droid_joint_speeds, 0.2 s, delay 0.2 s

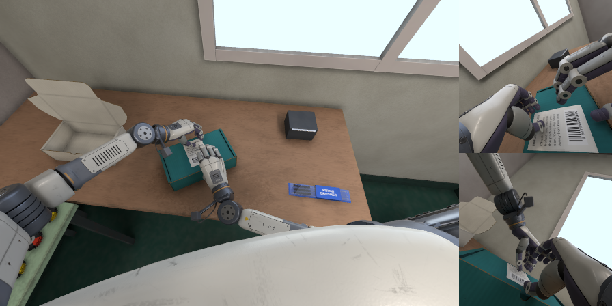R joints 2 18 -55 94 -97 -47 112, 494 -9 117, 85 17 -50, 49 6 87, 51, tips 15 14 124, 21 80 125, 4 80 125, -13 80 122, -28 82 109. L joints 53 28 -79 73 104 -25 -44, 591 -3 98, 6 -36 -93, -48 81 -34, 22, tips 15 -28 124, 21 -65 125, 4 -66 125, -12 -66 121, -27 -68 109. Torso joints 771. Base. Head -14 57. Camera 117 -17 718, 53 -13 -84, -24 -97 0

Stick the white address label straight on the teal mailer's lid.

[-0.19, 0.24, 0.07, 0.28, 0.19, 0.08, -0.14, 0.46, 0.000, 0.000, 0.000, 0.000, 0.000, 0.000, 0.000, 0.000, 0.000, 0.000, 0.000, 0.000, 0.000, 0.000, 0.000, -0.01, 0.00, 0.01, -0.01, 0.01, -0.01, -0.02, 0.70, 0.000, 0.000, 0.000, 0.000, 0.000, 0.000, 0.000, 0.000, 0.000, 0.000, 0.000, 0.000, 0.000, 0.000, 0.000, 0.000, 0.000, 0.000, 0.00, 0.00, 0.00]
